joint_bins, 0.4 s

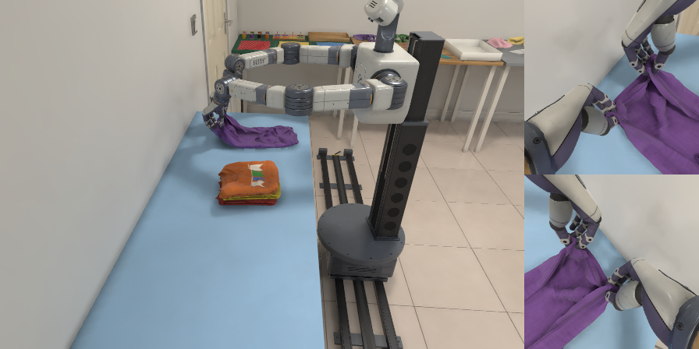R joints 86 26 -86 64 83 -61 23, 706 -108 103, -18 10 -98, 93 33 -14, 1, tips 16 41 123, 21 56 125, 4 57 125, -12 53 122, -28 55 110. L joints 90 13 -94 52 94 -56 14, 715 25 101, -19 -7 -98, -88 46 14, 0, tips 15 -42 123, 21 -57 125, 4 -56 124, -12 -52 121, -28 -54 109. Torso joints 603. Base. Camera 552 1505 816, -2 -84 -55, -100 1 1

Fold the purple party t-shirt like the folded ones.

137 143 131 162 126 116 145 1 128 128 128 128 128 128 128 128 128 128 128 128 128 128 128 143 147 125 173 120 122 162 0 128 127 128 128 129 128 128 128 128 128 128 128 128 128 128 129 128 128 128
